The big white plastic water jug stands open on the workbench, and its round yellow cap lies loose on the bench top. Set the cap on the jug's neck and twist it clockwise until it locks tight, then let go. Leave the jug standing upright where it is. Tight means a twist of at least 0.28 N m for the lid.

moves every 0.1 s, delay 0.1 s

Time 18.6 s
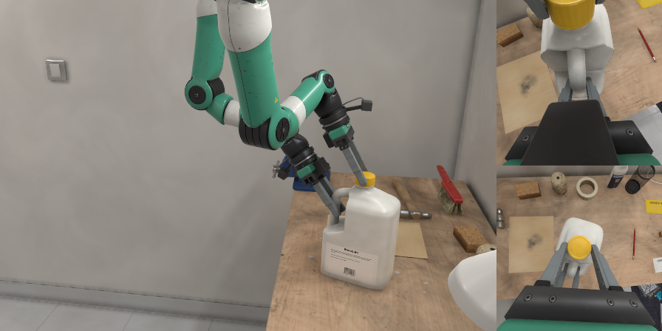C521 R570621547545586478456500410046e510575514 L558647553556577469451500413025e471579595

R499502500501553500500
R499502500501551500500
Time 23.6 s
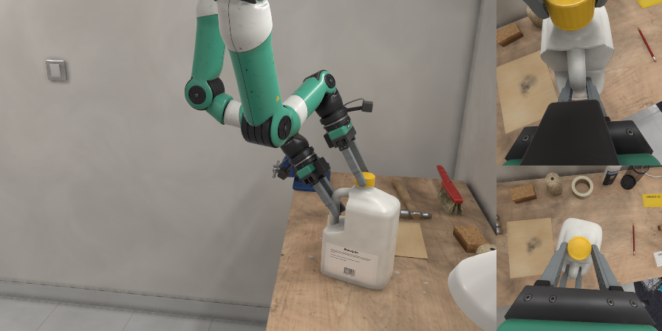C521 R570622546545586477455500411046e508576510 L558647553556577469451500413025e471579595

R499500499500555500500
R499500499501551500500
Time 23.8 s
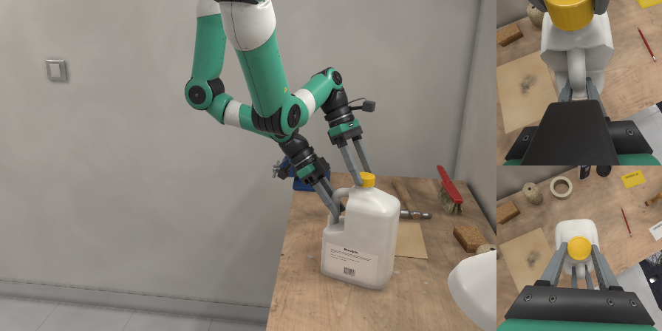C521 R570622546535586464429500430046e514573518 L558647553556577469451500413025e471579595

R499500499501544500500
R499500499500537500500
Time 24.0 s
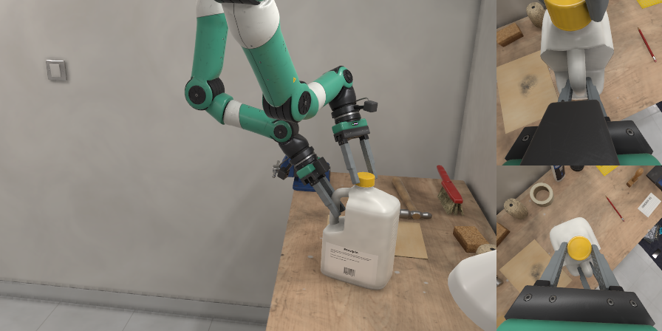C521 R570622546520586454409500459046e522565527 L558647553556577469451500413025e471579595

R499500499500530500500
R499500499500522500500
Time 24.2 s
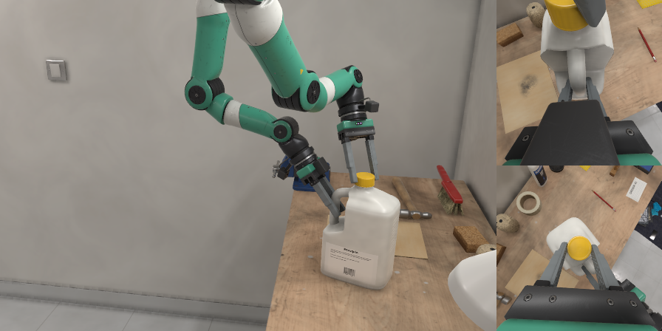C521 R570622546513586451404500474046e524563529 L558647553556577469451500413025e471579595

hold
R500500499500505500500
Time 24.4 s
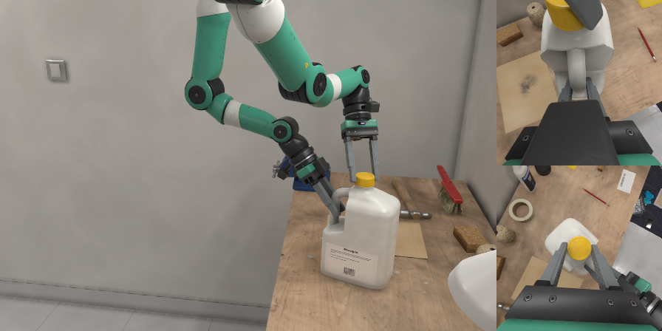C521 R570622546507586450401500486046e528559532 L558647553556577469451500413025e471579595

hold
hold
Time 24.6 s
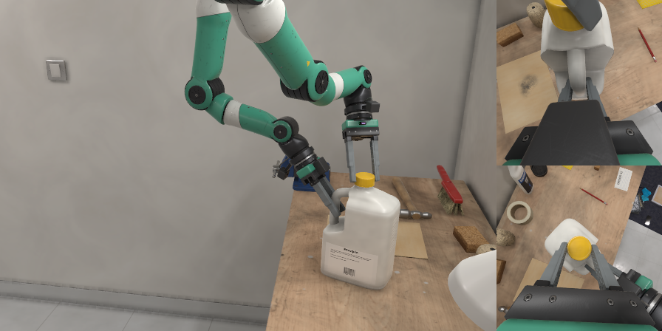C521 R570622546506586450401500488046e529558532 L558647553556577469451500413025e471579595

hold
R500500500500500500520
hold
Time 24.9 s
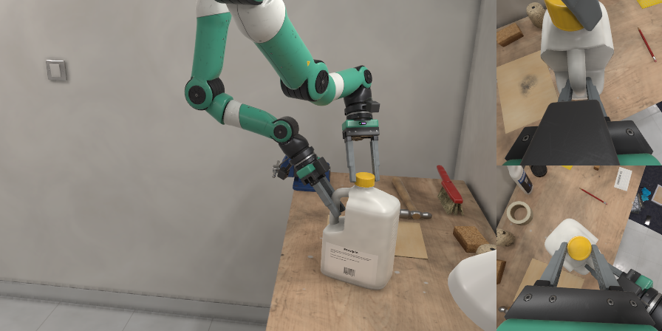C521 R570622546506586450401500489046e529558532 L558647553556577469451500413025e471579595

hold
R500500500
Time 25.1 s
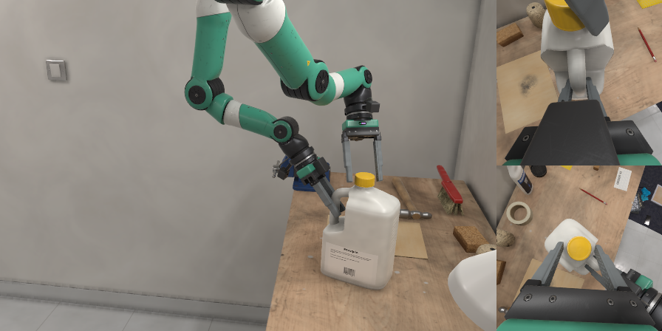C521 R570622546505586450401500489066e529558532 L558647553556577469451500413025e471579595

R500500500500496500500
R500500500500489500500
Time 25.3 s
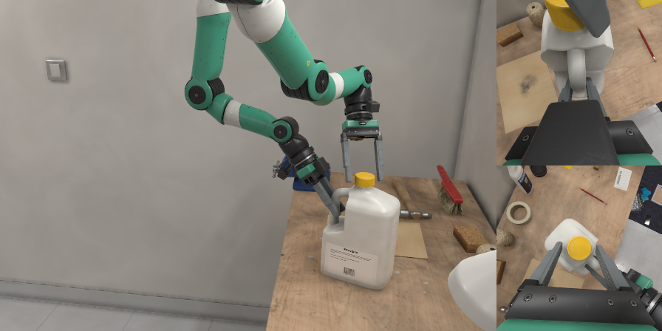C521 R570622546506586450401500488066e529558532 L558647553556577469451500413025e471579595

R501500500500481500500
R501500500500473500500
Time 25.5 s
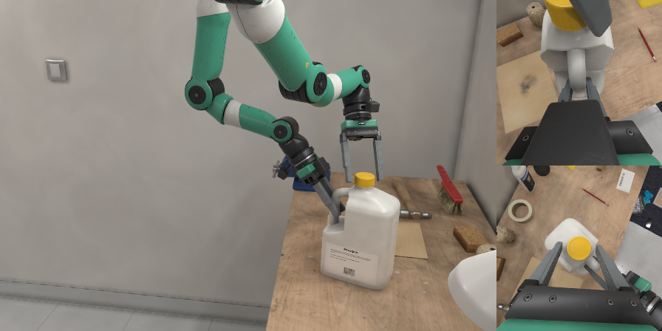C521 R570622546509586451402500482066e528559532 L558647553556577469451500413025e471579595

R502500500500465500500
R501500500500457500500
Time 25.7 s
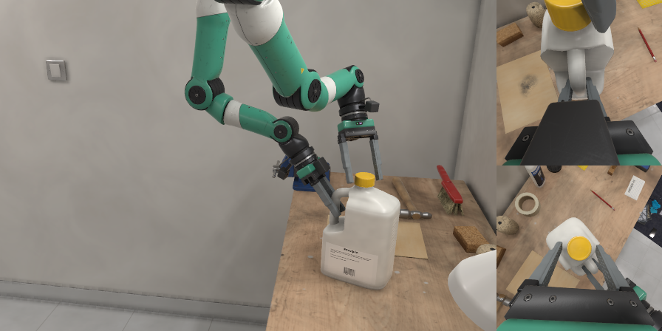C521 R570622546519587454408500462066e523564528 L558647553556577469451500413025e471579595

R502500500500450500500
R501500500500444500500
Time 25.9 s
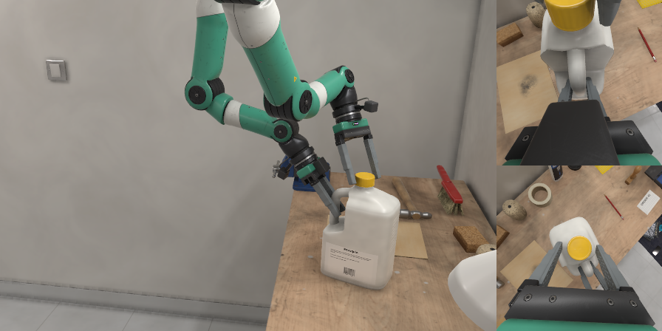C521 R570622546531587461421500438066e517570522 L558647553556577469451500413025e471579595

R502500501500442500500
R501500501500443500500
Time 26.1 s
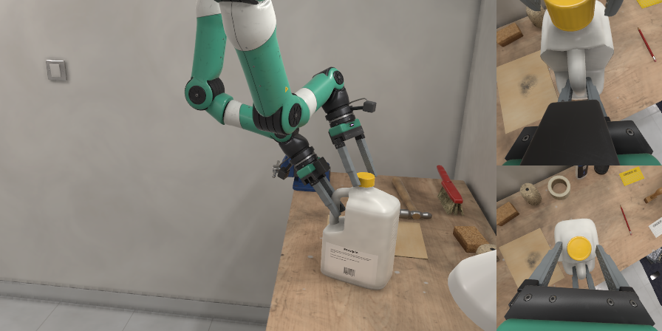C521 R570622546542587473446500416066e511575514 L558647553556577469451500413025e471579595

R501500502500448499500
R501500501500455499500
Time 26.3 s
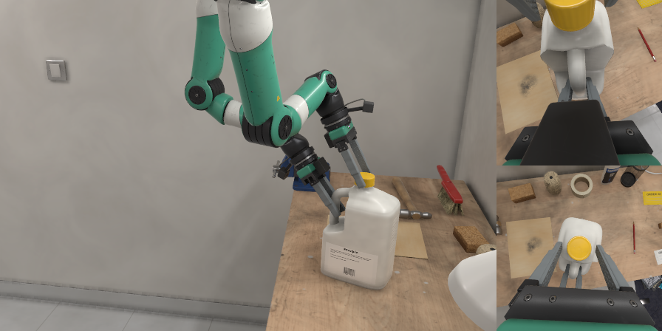C521 R570622546547587484468500405066e509576510 L558647553556577469451500413025e471579595

R500500501500463499500
R500500501500471499500
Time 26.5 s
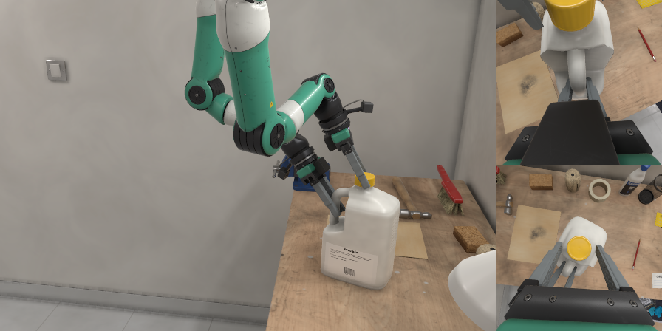C521 R571622547550587497493500400066e505579503 L558647553556577469451500413025e471579595

R500500501500480500500
R500500500500489500500
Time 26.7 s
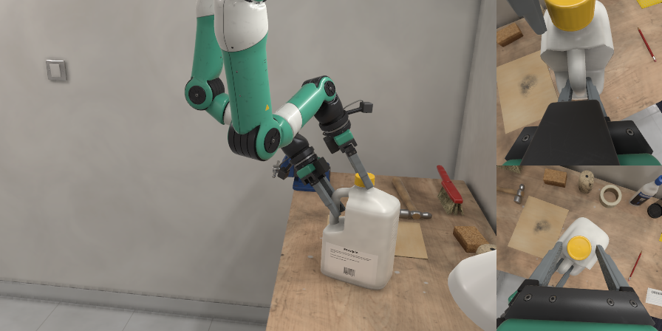C521 R570622547550586506512500401066e502580498 L558647553556577469451500413025e471579595

hold
hold
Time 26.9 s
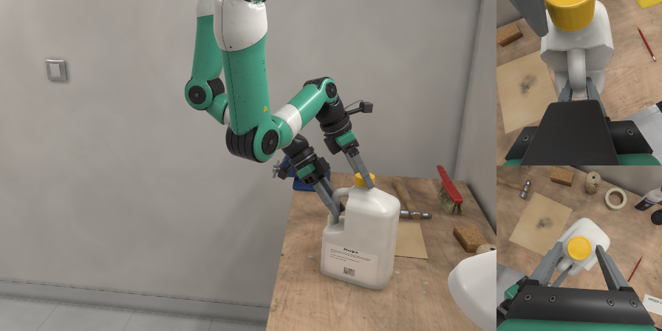C521 R570622547549587508516500401066e501580497 L558647553556577469451500413025e471579595

hold
R501500500500500500460
R501500500500500500460
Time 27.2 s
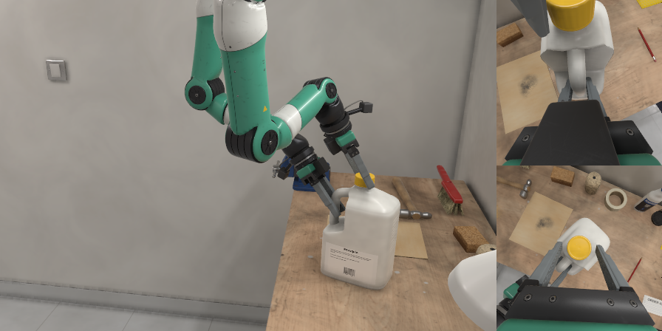C521 R570622547549587508516500401066e501580497 L558647553556577469451500413025e471579595

R501500500500500500460
R500500500500500500460
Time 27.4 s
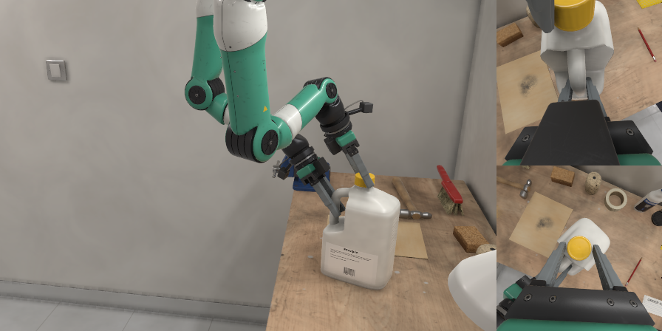C521 R570622547549587509516500401047e501580498 L558647553556577469451500413025e471579595

R500500500500500500490
R500500500500500500490
R500500500500501500490
R500500499500508500500
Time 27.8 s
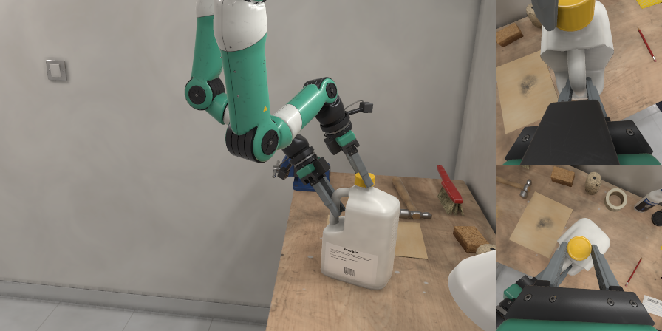C521 R570622547549587508516500401046e501580498 L558647553556577469451500413025e471579595

R500500499500517500500
R500500499500524500500
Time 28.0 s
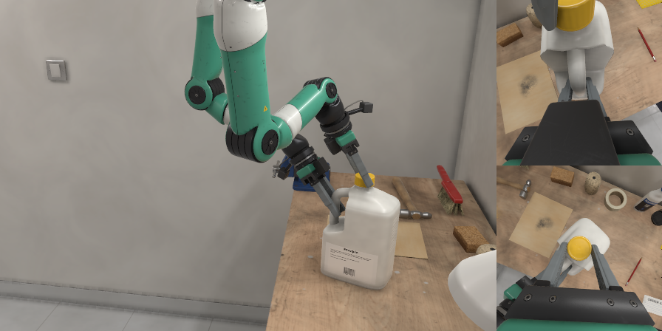C521 R570622547550587508515500401046e502580498 L558647553556577469451500413025e471579595

R499500499500528500500
R499500499500532500500
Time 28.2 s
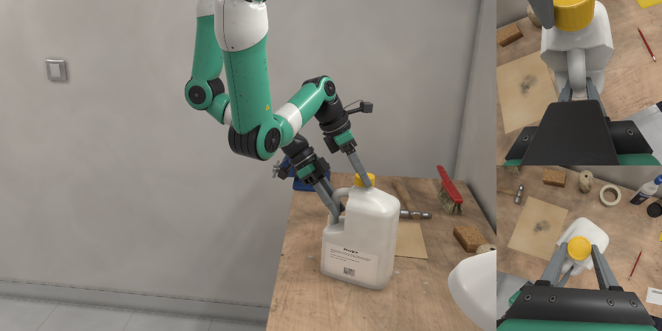C521 R571622547550587499498500400046e504579502 L558647553556577469451500413025e471579595

R499500498500536500500
R499500498500540500500
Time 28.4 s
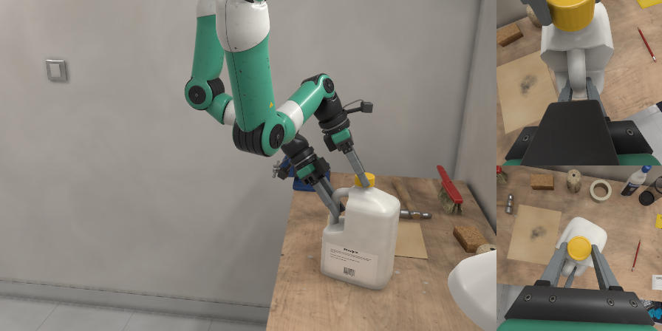C521 R570622547549587490479500402046e506578507 L558647553556577469451500413025e471579595

R499500498500542500500
R499500498500542500500
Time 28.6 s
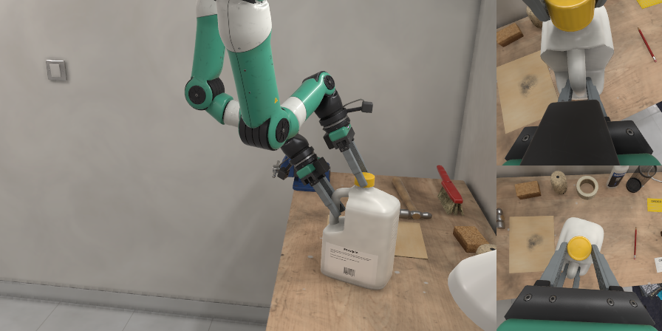C521 R570622547545587479457500410046e510575513 L558647553556577469451500413025e471579595

R499500499500541500500
R499500499500539500500
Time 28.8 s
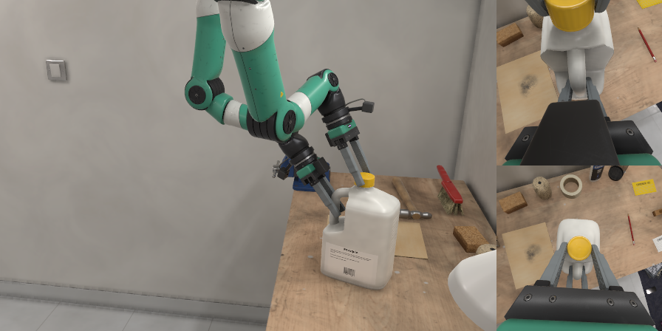C521 R570622546541587471441500419046e512574516 L558647553556577469451500413025e471579595

R499500499500536500500
R499500499500531500500
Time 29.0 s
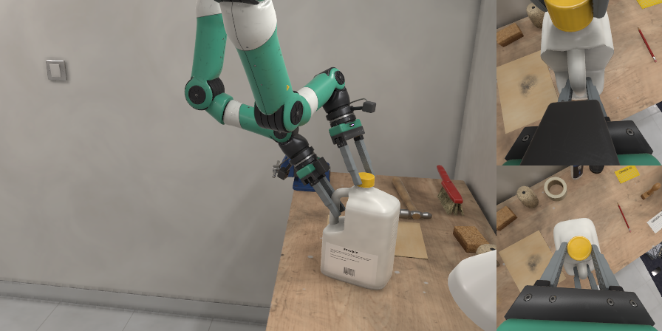C521 R570622546531587461421500439046e518569523 L558647553556577469451500413025e471579595

R499500499500526500500
R499500499500521500500
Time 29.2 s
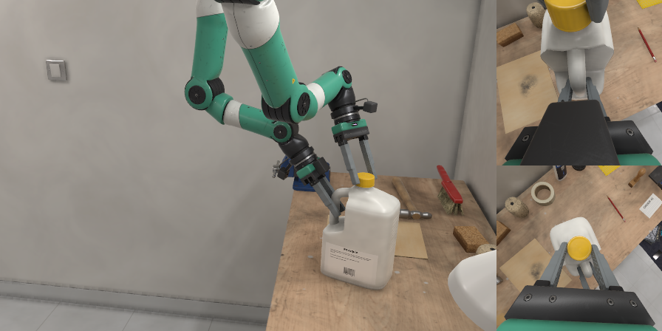C521 R570622546525587457413500450046e520567525 L558647553556577469451500413025e471579595

R499500499500518500500
R499500499500512500500
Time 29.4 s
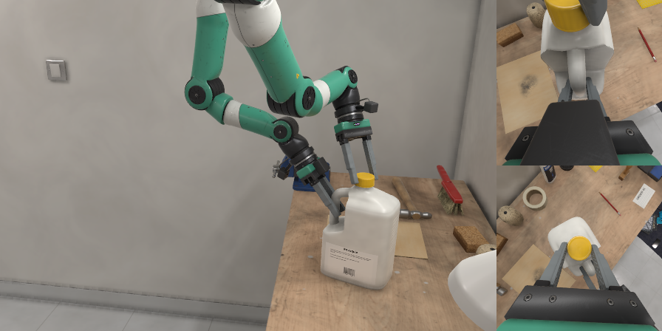C521 R570622546520587454408500461046e522565528 L558647553556577469451500413025e471579595

hold
hold
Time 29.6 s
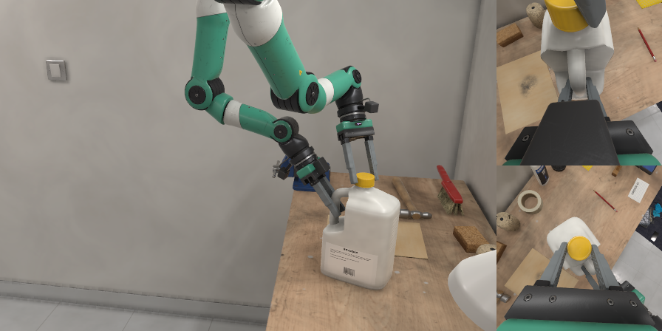C521 R570622546516587453405500468046e524563529 L558647554556577468451500413025e471579595

hold
R499500500500504500534 L500500499500499500540
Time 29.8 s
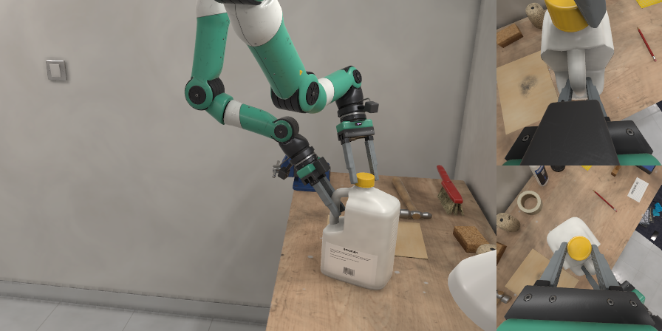C521 R570622546516587453405500468046e524563529 L558647554556577468450500413025e471579595

L500500499500499500540
L500500499500499500540
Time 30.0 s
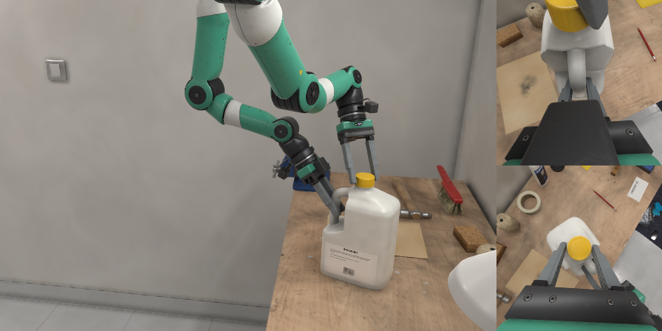C521 R570623546516587453405500469058e524563529 L558647554556577468451500413025e471579595

L500500500500499500535
hold
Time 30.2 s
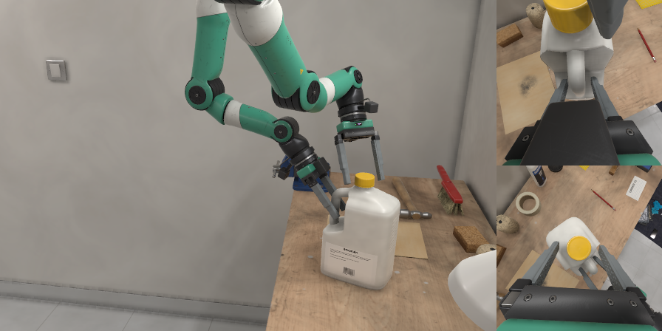C521 R570622546515587452404500471080e525563529 L558647553556577469451500413060e471579595

hold
R500498500 L498500501
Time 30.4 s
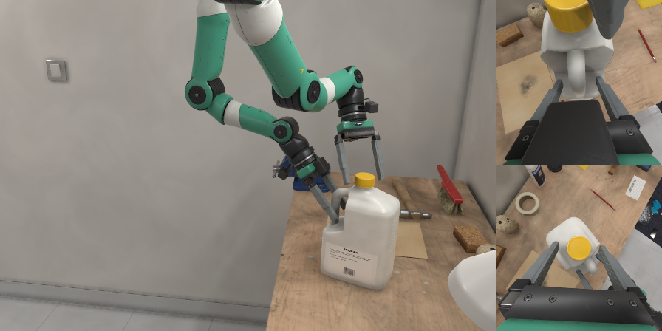C521 R570622546515587452404500471080e525562529 L558647553556576469451500413067e471579595

R500493505500498500500 L492498505
R500485512500495500500 L483495510
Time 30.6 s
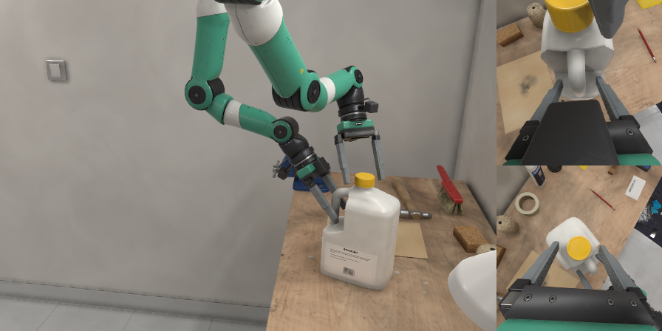C521 R570622546515587452404500471080e525562529 L558647554556576469452500413067e470579595

R501478525500490500500 L471492516
R503474536500488500500 L462489521
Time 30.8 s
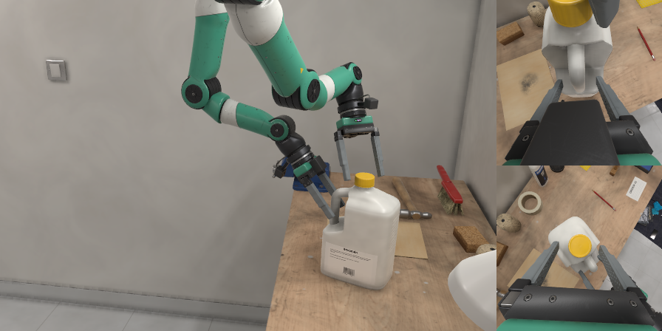C521 R570620548516587453405500468080e524562530 L555646555556577469452500412067e468578596

R507475545500486500500 L456488524
R509479548500486500500 L455487526
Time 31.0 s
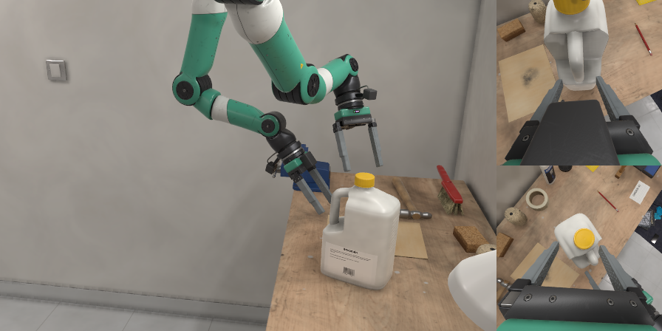C521 R571614556521587454409500459080e525557536 L547643560556577469452500413067e458575599

R510485543500487500500 L461489522
R509490534500490500500 L469491517
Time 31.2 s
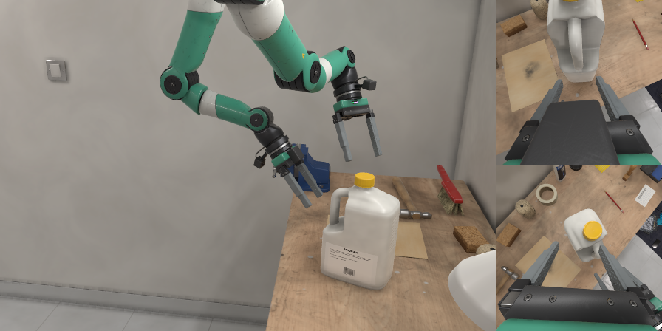C521 R572612562523586455411500454080e526554539 L541642563556577469452500412067e454573600

R506495520500494500500 L482495509
R503498510
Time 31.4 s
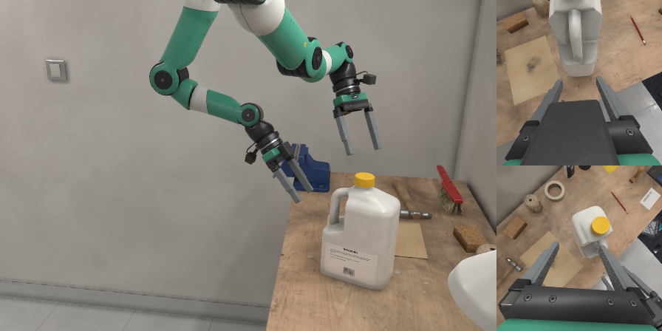C521 R574610569526586457414500448080e527545546 L535640566556577469452500412067e446569598

L498499501
hold
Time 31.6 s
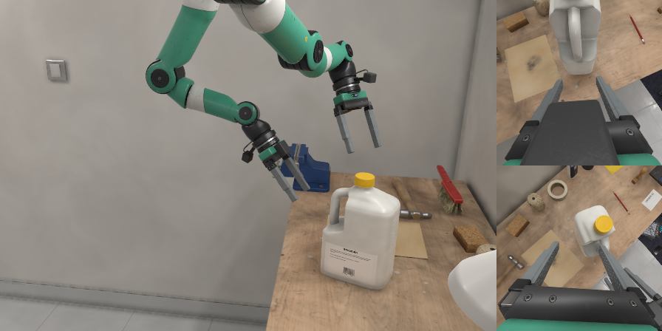C521 R574610569526586457415500448080e528544546 L535640566556577469452500412067e445569598

hold
hold
